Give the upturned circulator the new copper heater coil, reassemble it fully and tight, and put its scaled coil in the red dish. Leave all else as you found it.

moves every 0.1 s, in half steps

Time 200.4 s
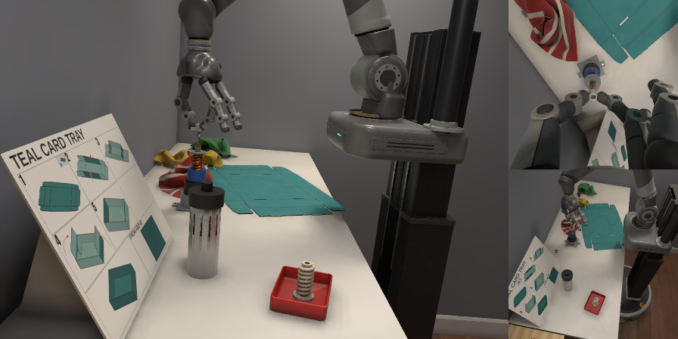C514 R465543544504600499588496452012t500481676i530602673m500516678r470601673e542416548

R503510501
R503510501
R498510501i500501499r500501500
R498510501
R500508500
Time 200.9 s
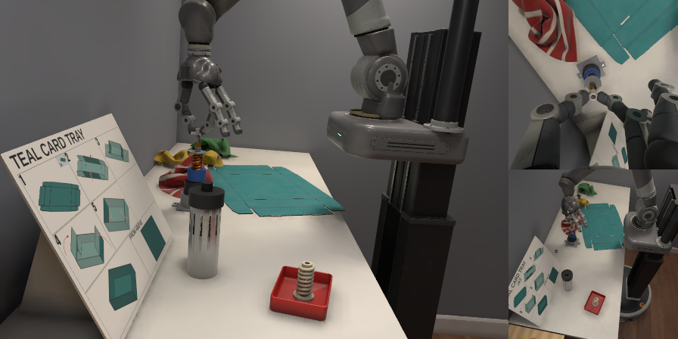C514 R465546544504600499588496452012t500481676i530602673m500516678r470602672e541416548

R502508499
R500510500e494502492
R500510500
R500510500
R500510500
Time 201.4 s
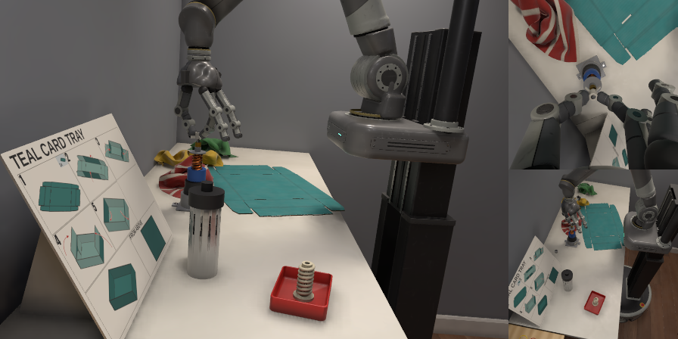C514 R465548544504600499588496452012t500481676i530602672m500516678r470602673e539417547

R500510500
R500510500
R500510500
R500508500
R500504500
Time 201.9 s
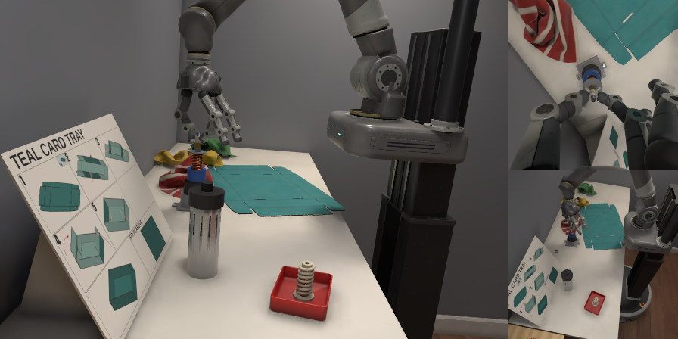C514 R465551544504600499588496452011t500481676i530602672m500516678r470602673e538418546

Rm500492497
Rt500505498i500497502m500491496r500498501
Rt500506498i500495503m500489496r500495502
Rt500505498i500496502m500492497r500496502
Rt500501499i500501499m500497499r500501500
Rt500499500i500504498m500501500r500504498
R500502500500502500500t500498500i500504498m500502500
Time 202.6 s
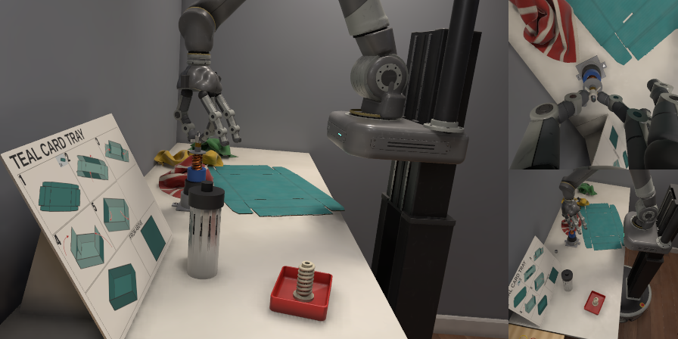C514 R465551544504600499587496452013t500480675i530601673m500517678r470602673e538418546

Rt500496500m500504500
Rt500495500m500504500
R500498500t500495500i500508496m500505500r500507496
R501484502t500493500i500514491m500508500r500513492
R500468500i500516489r500515490
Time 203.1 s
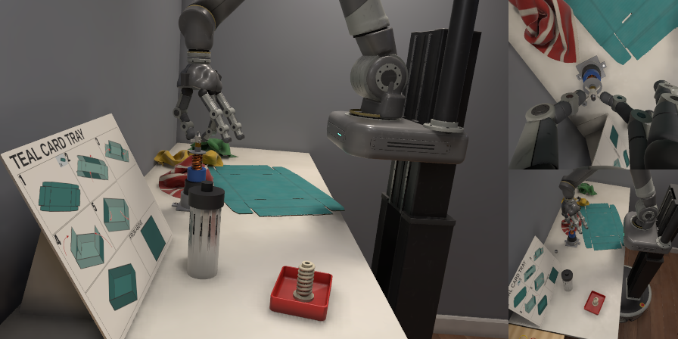C514 R465550544504600499587496451025t500475675i530609669m500522678r470608669e538417547

R496450496i500513490r500514490
R492440488500498500500i500509493r500510492
R479454472500492500500i500506495r500507495
R465482457500486500500
R456522448501484502500
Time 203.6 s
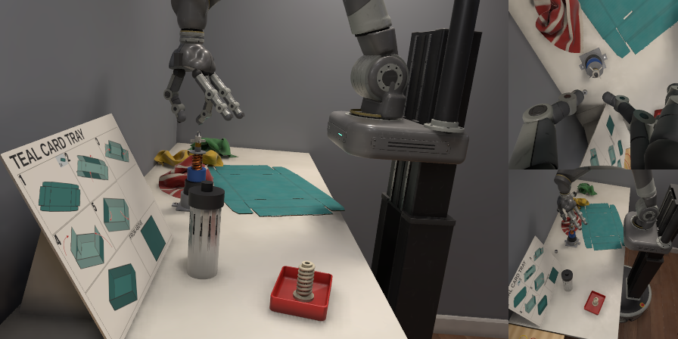C514 R461538538503600499590496456033t500471675i530623658m500527678r470625657e541416546

R454552445501482502500i500501499
R459570449499484503500r500501499
R463582454500486504500
R467586456500486504500
R468588458499486503500r500502498e436548497
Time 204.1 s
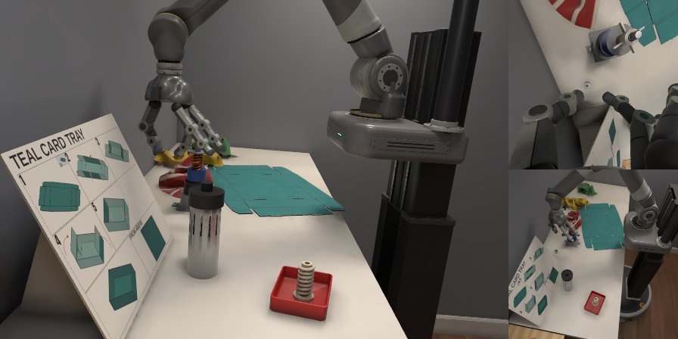C514 R449560523502600500596498472033t500471675i530624657m500527678r470623659e524427540

R470590463499488503500e436552506
R474592471500492504500e442554496
R480590474500492504500e448552486
R487584478499494503500r500503497
R492562488499496503500
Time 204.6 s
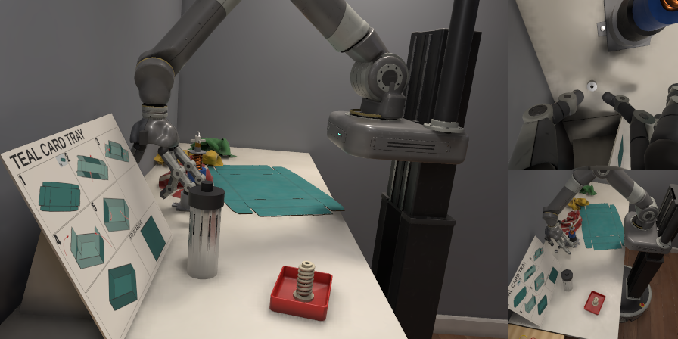C514 R443582516501600501598499479033t500471675i530624657m500527678r470623659e507442537

R496540496e479524511
R499518498
hold
hold
hold
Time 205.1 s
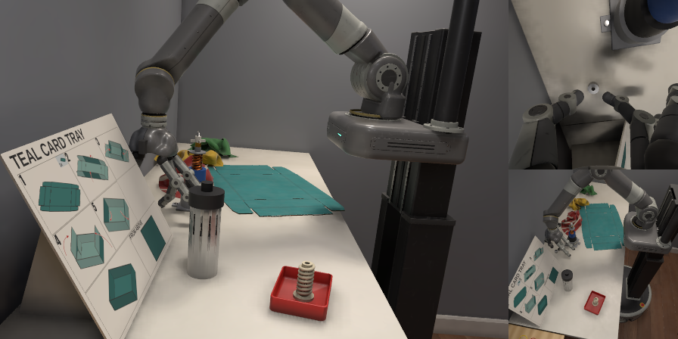C514 R442587515500600501598500480033t500471675i530624657m500527678r470622659e505445539

hold
hold
hold
R500510500
R500522500
R500532500
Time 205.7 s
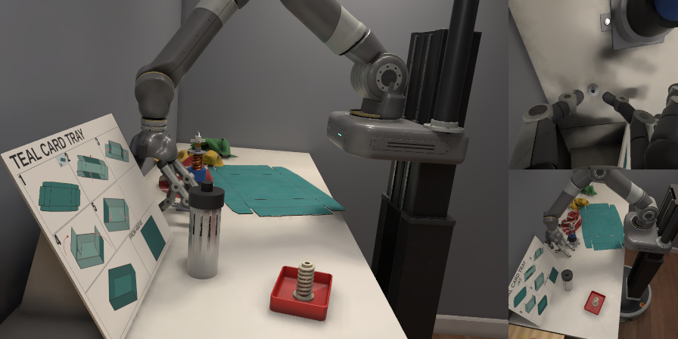C514 R442590515500600500598500480033t500471675i530624657m500527678r470622659e503447538

R500536500
R502530499
R500516500t500503500m500496500r500502498
Rt500504500
R501502502m500496500
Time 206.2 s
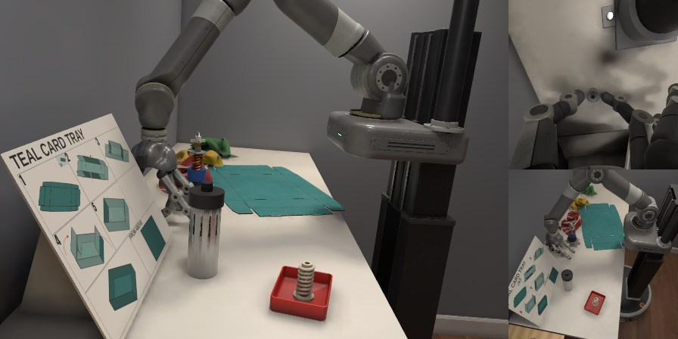C514 R442596515500600500598500480029t500473675i530624657m500525678r470622660e501450538

Rt500504500m500496500
Rt500504500m500496500
R502502499500502500500m500496500
Rt500504500m500496500
Rt500499500m500499500
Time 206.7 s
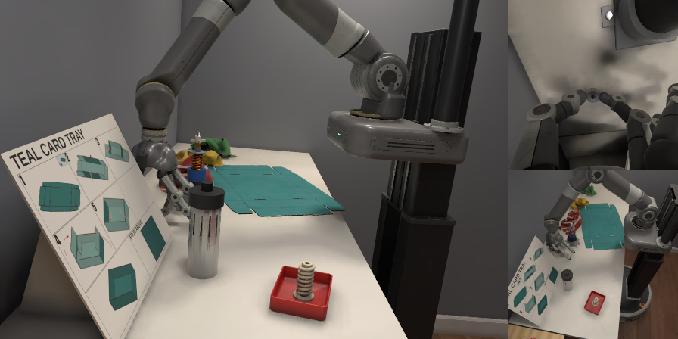C514 R442596515500600500598501479021t500476676i530624657m500521678r470621660e501450538

Rt500504499i500497502m500493498r500502498
Rt500508497i500493506m500487495r500498502
Rt500511496i500493506m500483493r500494505
R501500502499500498500i500492506m500485494r500492506
R501488502t500511496i500492506r500491506
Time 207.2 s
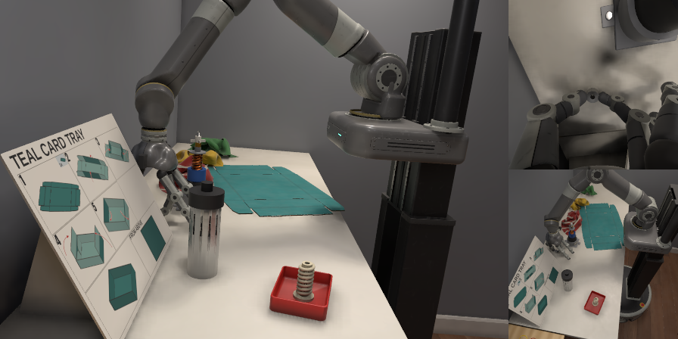C514 R442596515500600500598500479018t500477675i530617663m500519677r470616664e501450538

R501470502i500492506m500485495r500493505
R504444503i500492505r500492505
R505422506500502500500i500492505r500492505
R508410512500504500500t500510497i500492505m500484494
R513406516500506500500i500492505r500495503e552442510
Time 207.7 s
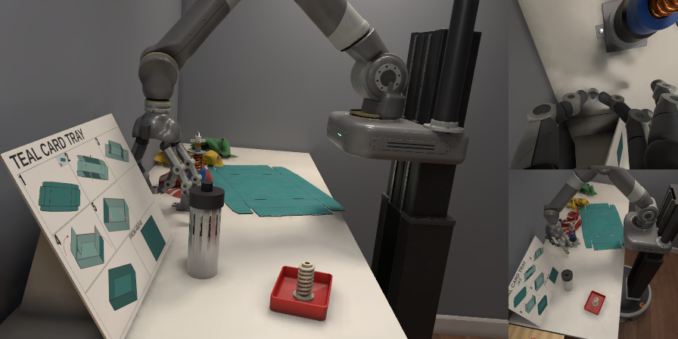C514 R444577517499600500597500477018t500478675i530604672m500519677r470603673e509440541

R519406524499508498500i500492504r500496502
R526408529501508497500
R530412537502510499500
R531416540502512499500i500497501r500497501
R535418543501512497500
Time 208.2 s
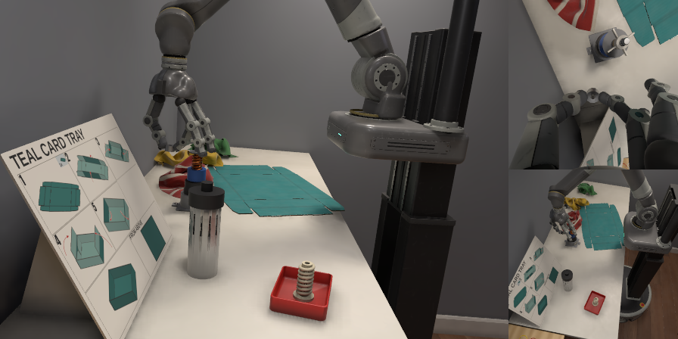C514 R452552527499600500595501468018t500478675i530596675m500519677r470598675e526424546

R536420545499512498500
R539434550499514498500r500497501
R546454555501516497500
R546482555501516497500
R539504547501514497500
